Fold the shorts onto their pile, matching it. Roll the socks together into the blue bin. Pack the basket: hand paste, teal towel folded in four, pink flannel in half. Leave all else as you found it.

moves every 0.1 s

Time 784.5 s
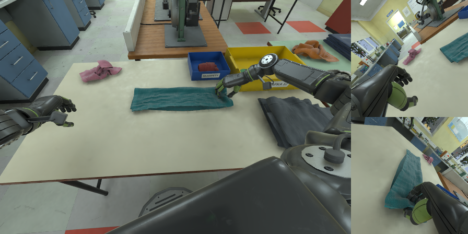C554 R558626373489599502401489512020t516535622i521570625m504572624r487571622l472573610e609562304 L403597320495597525521526406040t515481624i521426626m504426625r487425622l473424609e366556222 E478554

R499501499500500502500t500507498i500491499m500495500r500495500l500495500
R499501499500500502500m500495500r500496500l500495500
R500501499500500502500t500504499i500494499m500496500r500496500l500496499
R500501499501500502500t500504500i500494499m500496500r500496500l500496499
R500501499501500503500
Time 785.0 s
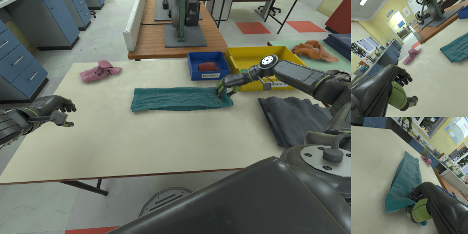C554 R557626373485599502402484512007t516542620i521562624m504565624r487565622l472566609e609562304 L403597320495597525521526406040t515481624i521426626m504426625r487425622l473424609e366556222 E478554

R500501499500500503500t500504499i500494499m500497500r500497500l500497500
R500501499500500504500t500505499i499493499m500497500r500497500l500497500
R499501499501500504500i499493498m500496499r500497500l500497500
R500501499501500505500t500506499r500497500
R500501499501500506500t501507498i500492498m500496500r500497500l500498500
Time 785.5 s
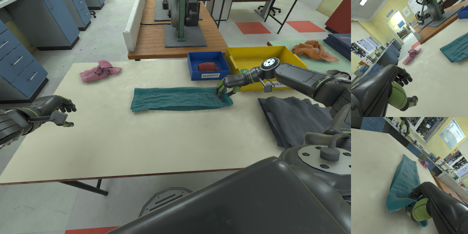C554 R556626373477597504404477512004t516543621i520561625m504562624r487560622l472562609e609563304 L403597320495597525521526406040t515481624i521426626m504426625r487425622l473424609e366556222 E478554

R500500499501500506500
R500500499500500505500r500498500l500498500
Rt500508497i500490497m500496499r500498500l500498500
R499500499500500501500l500498500
Rm500496499
